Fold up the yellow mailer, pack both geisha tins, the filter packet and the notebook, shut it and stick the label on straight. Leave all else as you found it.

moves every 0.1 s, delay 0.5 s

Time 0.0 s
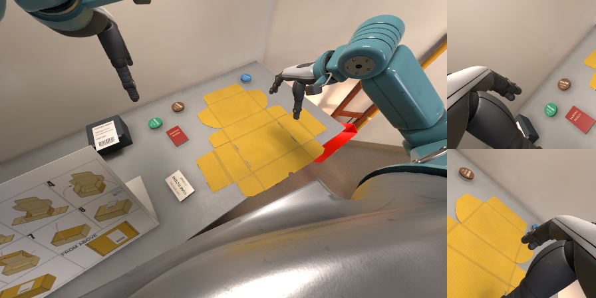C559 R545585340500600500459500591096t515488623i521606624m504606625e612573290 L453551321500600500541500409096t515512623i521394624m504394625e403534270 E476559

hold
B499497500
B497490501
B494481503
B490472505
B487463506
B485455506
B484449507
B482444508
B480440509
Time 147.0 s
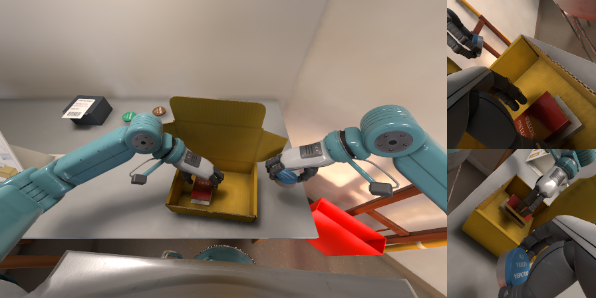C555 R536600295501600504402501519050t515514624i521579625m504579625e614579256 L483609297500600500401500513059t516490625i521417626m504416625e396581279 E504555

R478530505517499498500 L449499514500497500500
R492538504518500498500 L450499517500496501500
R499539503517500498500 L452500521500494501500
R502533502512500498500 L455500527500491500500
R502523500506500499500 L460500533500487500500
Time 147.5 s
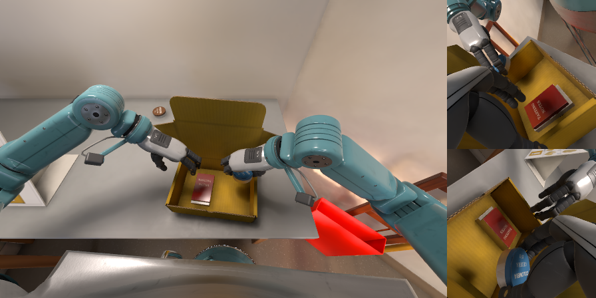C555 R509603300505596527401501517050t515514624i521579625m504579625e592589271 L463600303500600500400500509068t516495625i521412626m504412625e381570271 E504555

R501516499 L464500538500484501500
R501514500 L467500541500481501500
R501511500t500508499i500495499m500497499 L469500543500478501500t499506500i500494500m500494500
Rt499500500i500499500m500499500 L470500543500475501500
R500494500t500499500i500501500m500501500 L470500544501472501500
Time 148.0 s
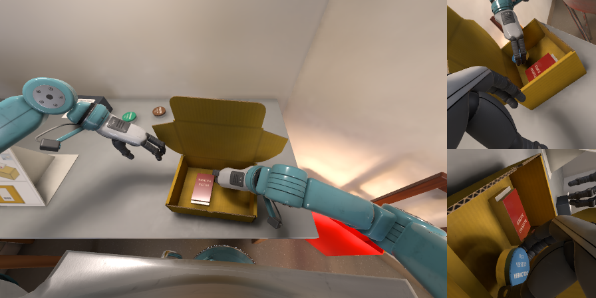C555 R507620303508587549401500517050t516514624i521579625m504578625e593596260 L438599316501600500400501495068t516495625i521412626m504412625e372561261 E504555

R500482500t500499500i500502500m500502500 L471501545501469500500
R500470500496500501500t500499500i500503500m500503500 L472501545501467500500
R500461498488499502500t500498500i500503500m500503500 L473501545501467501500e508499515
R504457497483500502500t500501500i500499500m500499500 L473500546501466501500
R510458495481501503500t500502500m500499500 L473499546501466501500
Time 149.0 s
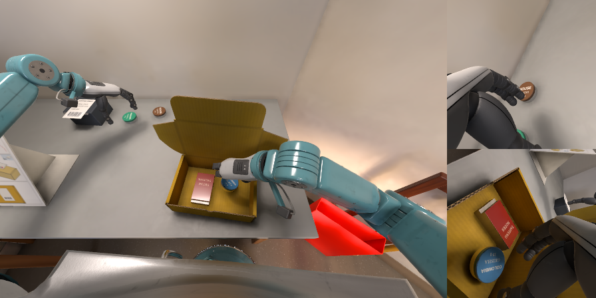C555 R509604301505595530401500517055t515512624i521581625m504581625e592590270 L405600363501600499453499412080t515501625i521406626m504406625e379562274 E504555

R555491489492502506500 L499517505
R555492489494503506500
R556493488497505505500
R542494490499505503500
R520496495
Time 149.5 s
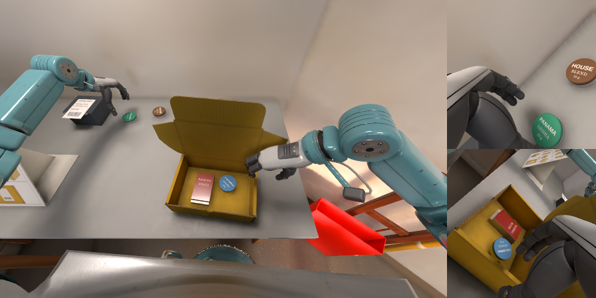C555 R533596294496600507402495518052t515514624i521580625m504580625e614579257 L396609378501600499493499400080t515501625i521406626m504406625e388565283 E504555

hold
R500501501500500499500
hold
R500500500
hold
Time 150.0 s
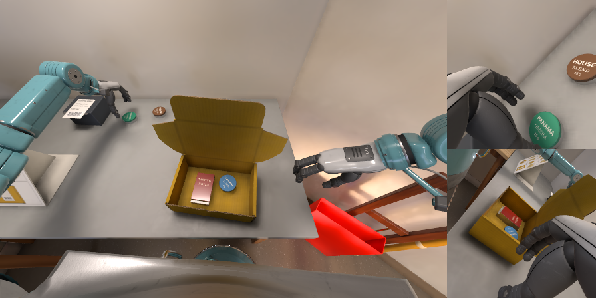C555 R555592289489599503404489524052t515514624i521580625m504580625e631560233 L396611379500600500493500400080t515501625i521406626m504406625e389566284 E504555

L500503500
L499516499
L499529499
L499529499
L500521500
L500517500
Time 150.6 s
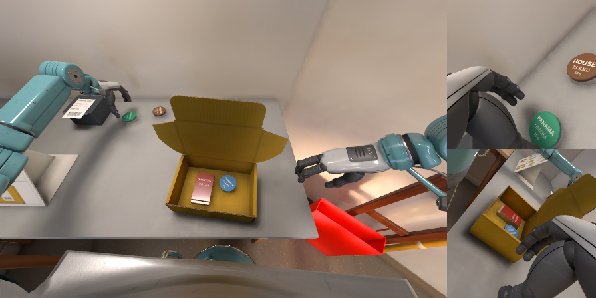C555 R556592289490599503404489524052t515514624i521580625m504580625e631561233 L396611379500600500493500400080t515501625i521406626m504406625e389566283 E504555

L500516500
L500510500
hold
hold
Lt501498500i500502500m500503500
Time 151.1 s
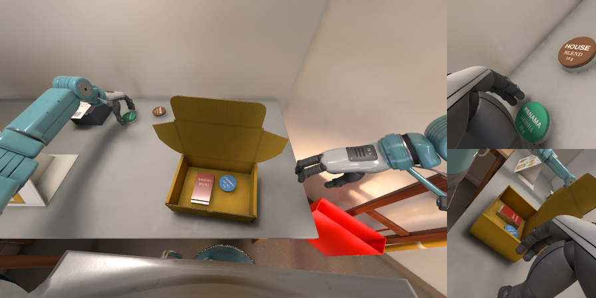C555 R556592289490599503404489524052t515514624i521580625m504580625e631561233 L396622379500600500493500400080t515501625i522406626m504406625e391570283 E504555

Lt501493500i500507500m500509500
Lt500489500i500511500m500512500
Lt500489500i500511500m500512500
Lt500490500i500511500m500512500
Lt500490500i500511500m500512500
Lt500490500i500512500m500512500
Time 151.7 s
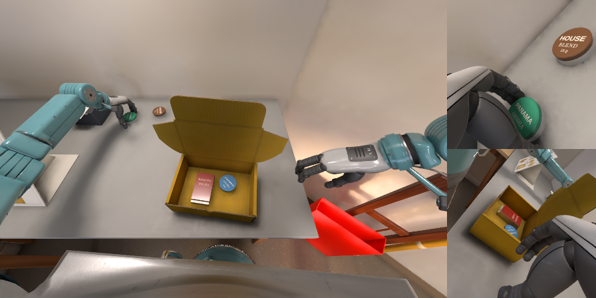C555 R556592289490599503404489524052t515514624i521580625m504580625e631561233 L396626379500600500493500400075t515499625i521408626m504409625e392571283 E504555

Lt500499500i500501500m500500499
Lt500492499i499502499m500500499
Lt501485498i499505498m500501498
Lt501483498i499509498m500504499
Lt501484498i500512498m500508499
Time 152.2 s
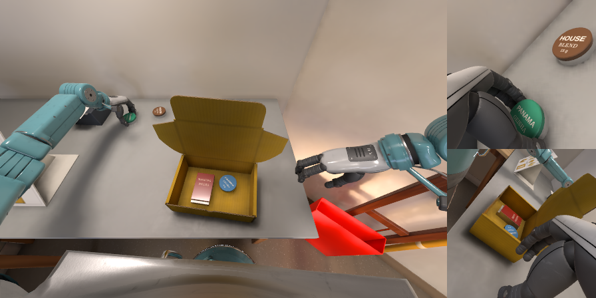C555 R556592289490599503404489524052t515514624i521580625m504580625e631561233 L396626379500600500493500400051t515489625i522423626m504423626e392571283 E504555

hold
L500495500
L500490500
L500482500
L500477500
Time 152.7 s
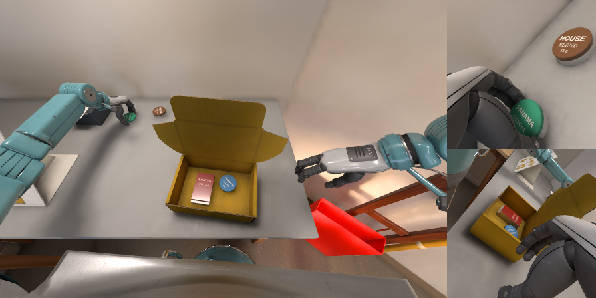C555 R556592289490599503404489524052t515514624i521580625m504580625e631561233 L396626379500600500493500400049t515486624i521422625m504422625e392571283 E504555

L500471500
L500471500
L499480500
hold
hold
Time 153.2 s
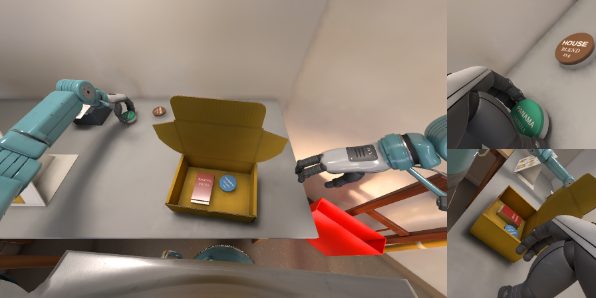C555 R556592289490599503404489524052t515514624i521580625m504580625e631561233 L396621379500600500493500400049t515487624i522423625m504423626e390569283 E504555

hold
L504482495500504500500e492491497
L508467488500510500500
L515472474500520500500
L523487462500529499500
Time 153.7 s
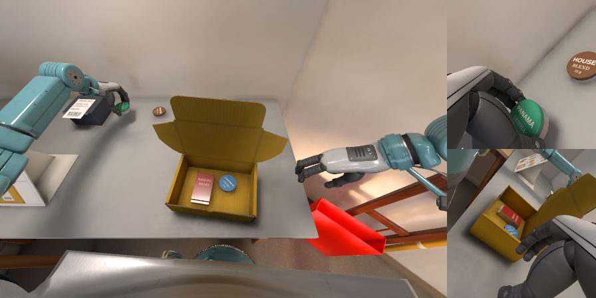C555 R556592289490599503404489524052t515514624i521580625m504580625e631561233 L395611378500600500493500400049t515487624i522423625m504423626e389566283 E504555

L526495456499533499500
L526497456499534500500
L526499456499535500500
L527500455499535499500
L527499455499534499500
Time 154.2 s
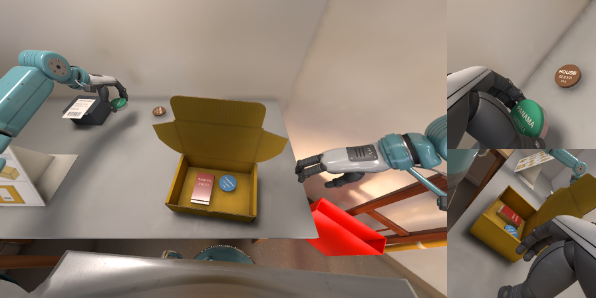C555 R556592289490599503404489524052t515514624i521580625m504580625e631561233 L402601369500600501467500406049t515487624i522423625m504423626e381563276 E504555

L528499454499533500500
L528499454499531500500
L528499453499527499500
L529500453499523499500
L530500453499520500500
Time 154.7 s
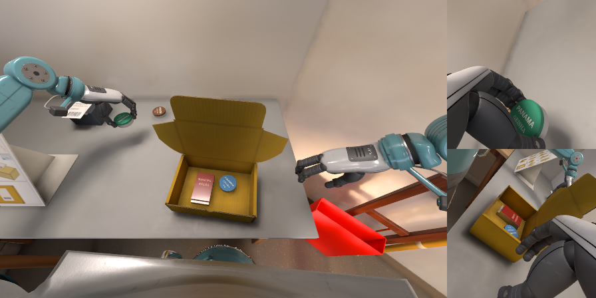C555 R556592289490599502404489524052t515514624i521580625m504580625e631561233 L416600345500600500418500443049t515487624i522423625m504423626e375561266 E504555

L531500455499517500500
L533500457499514499500e497496495
L539500462499511499500e502503502
L544500468499508500500e509513512
L548500476499505500500t500484498m501507498
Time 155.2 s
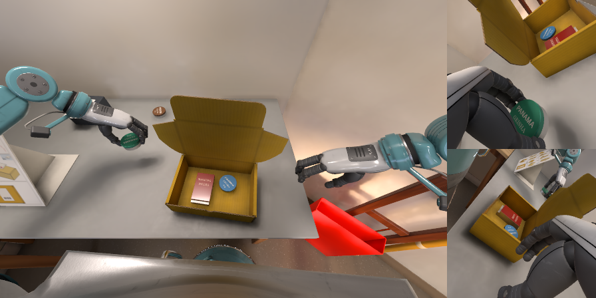C555 R556592289490599502404489524052t515514624i521580625m504580625e631561233 L431599321499600501401499486049t515487624i522423625m504423626e371559260 E504555

L550500481499503499500
L552500483500502499500
L552499484500502499500
L552499484500502500500
L552500484500502500500
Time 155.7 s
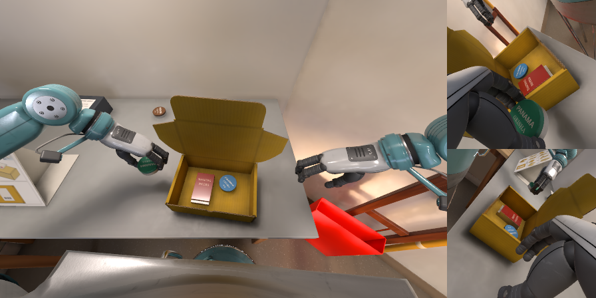C555 R556592289490599502404489524052t515514624i521580625m504580625e631561233 L452599302499600500400499505049t515487624i522423625m504423626e374564263 E504555

L552500484500502499500
L551500484
L549504485500501500500
L545510486500502500500
L529522490
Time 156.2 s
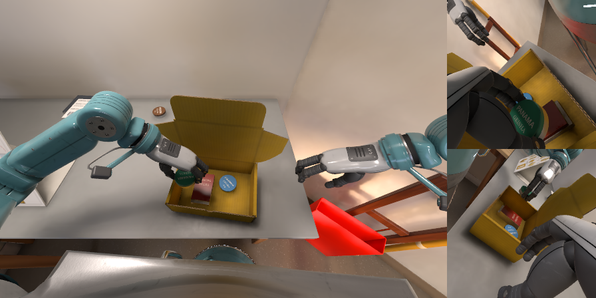C555 R556592289490599502404490524052t515514624i521580625m504580625e631561233 L480599293499600500400499508049t515487624i522423625m504423625e393577280 E504555

L513533494
L503539496
L501538498
L500529499
L500520499
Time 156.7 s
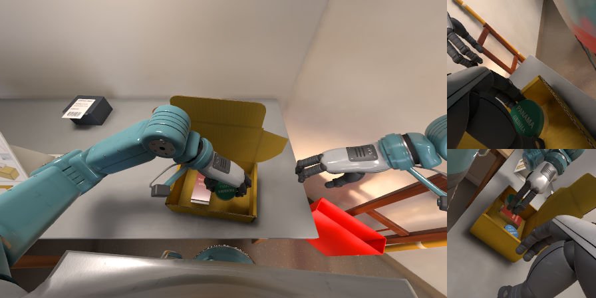C555 R556592289490599503404490524052t515514624i521580625m504580625e631560233 L503604286499600499401499511049t515487624i522423625m504423625e415585289 E504555

L500516500
L500515500t501488499i499508499m500506499
L500509500t500496500i500503500m500502500
L500503500t500501500i500499500m500499500
Lt500501500i500499500m500499500
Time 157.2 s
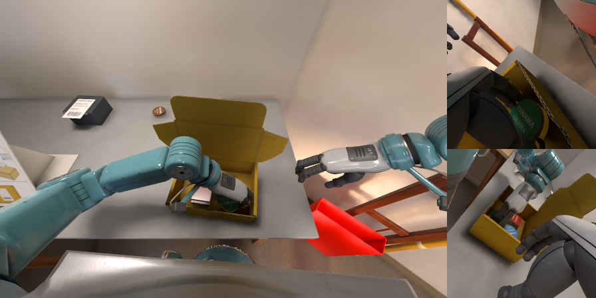C555 R556592289490599503404489524052t515514624i521580625m504580625e631560233 L505622285500600499401500511049t515487624i522423625m504423625e413591281 E504555

Lt500501500i500498500m500498500
Lt500502500i500498500m500497500
Lt500505500i500493500m500492500
Lt500507500i500492500m500489499
Lt500504500i499493500m500489499
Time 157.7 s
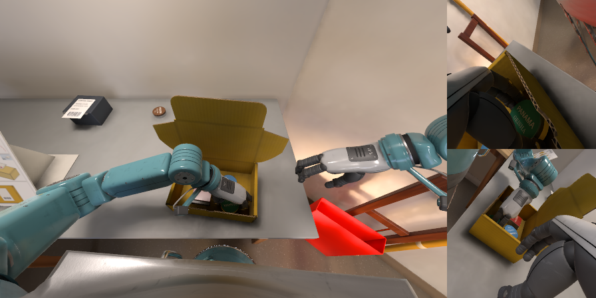C555 R556592289490599503404489524052t515514624i521580625m504580625e631560233 L505625285500600499401500511052t515489625i522422625m504422626e412593279 E504555

L500500500t500501500m500491499
L500498500
L500488500
L500476500m500499500
L500463500m500501500
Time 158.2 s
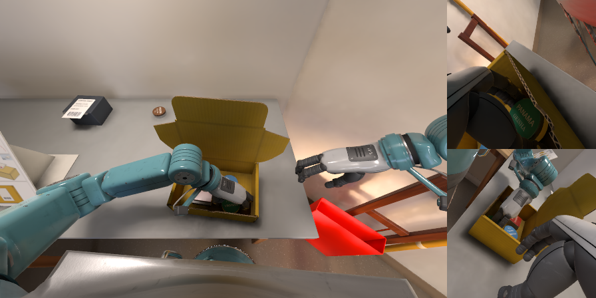C555 R556592289490599503404489524052t515514624i521580625m504580625e631560233 L505625285500600499401500511067t515495625i522414625m504412625e412593279 E504555

L500453501t500498500i500502500
L495450504500497499500t500492500i500508500m500508501
L489451508500494499500t500489500i500512500m500512501
L480457515500489498500t500489500m500512500
L472462521500485497500t500497500i500505500m500511500
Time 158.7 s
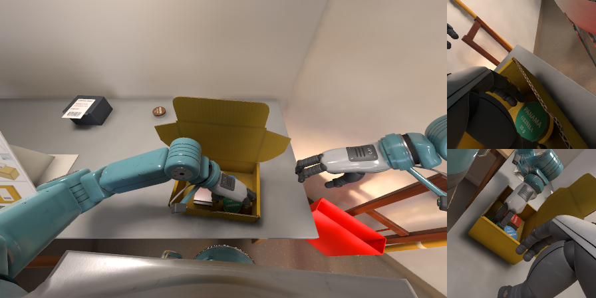C555 R556592289490599503404489524052t515514624i521580625m504580625e631560233 L505615285500600500401500511069t515494625i521413625m504408625e414590283 E504555

L468465524500482496500t500498500i500502500m500505500
L469468523500483496500i500502500m500501500
L481480514500490498500t500494499i500505499m500500499
L493493505t500500499i500501500m500501500
L500500501500499500500t500495499i500503499m500503499
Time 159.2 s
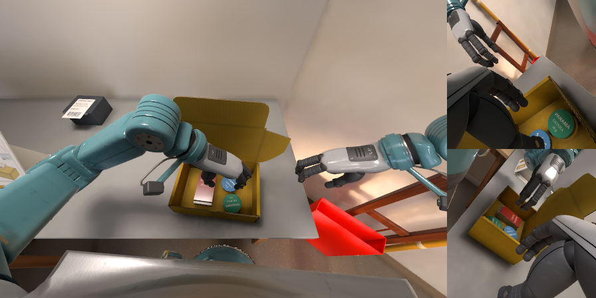C555 R556592289490599503404489524052t515514624i521580625m504580625e631560233 L497591291503600500400503496046t515483625i521424626m504421625e409579290 E504555

Lt500501500i500497500m500502500
Li500498500m500501500
R500499500 L500499500
R500494499e500495499 L500494500e498491499
R500486499e499489498 L500486500e496479497
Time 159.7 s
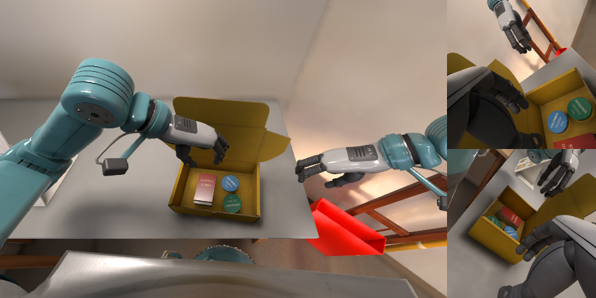C555 R556592289490599503404489524052t515514624i521580625m504580625e631560233 L488582297507600501402507480041t515481624i521427625m504424625e401574289 E504555

R500480499e497484498 L500480499e495471495
R500479500e497484498 L500479499e496471494
R500484501e497487499 L500484501e496477495
R500492501e498493500 L500492501e497487497
L500499501e498495499
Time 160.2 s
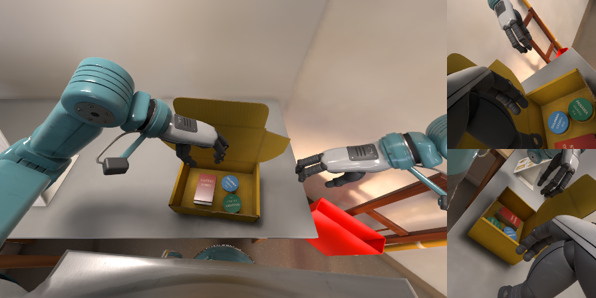C555 R556591290490599503404489524052t515514624i521580625m504580625e631561234 L488581298507600501402507480041t515481624i521425625m504425625e401573289 E504555

Le499499501
hold
hold
hold
R500500500 B494502499
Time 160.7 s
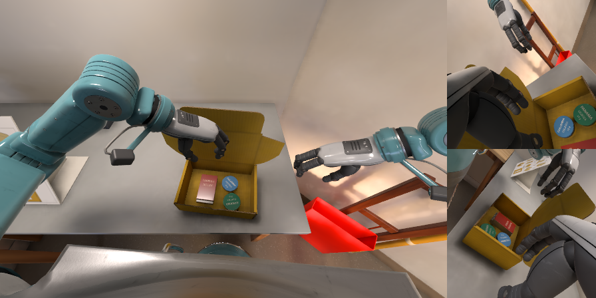C555 R556592293490599502404489524052t515514624i521580625m504580625e630563237 L489583301507600501402507480041t515481624i521425625m504425625e399571290 E504555

B482504497
L499499498 B468507494
B456510491
B448513489
B445514489
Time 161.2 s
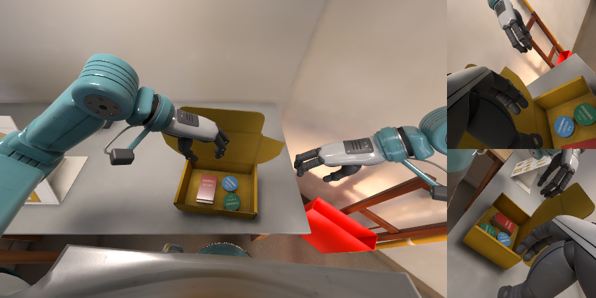C555 R556592293490599502404489524052t515514624i521580625m504580625e630563236 L489582301507600501402507480041t515481624i521425625m504425625e399570290 E504555

B447513490
B454511491
B465508493
B480505496
B494501498
